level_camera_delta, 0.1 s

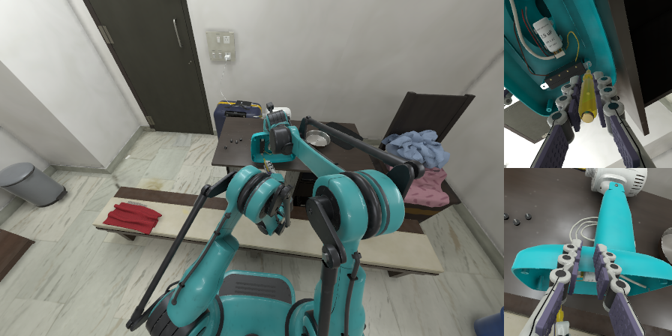R 93 554 713, 3 69 72, 100 -1 -2, 17. L 79 699 602, -20 20 96, -21 95 -24, 14. Camera 766, 0 77 64, 100 0 0

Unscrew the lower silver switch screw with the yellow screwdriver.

R500502500499500500500 L499501500501500500486
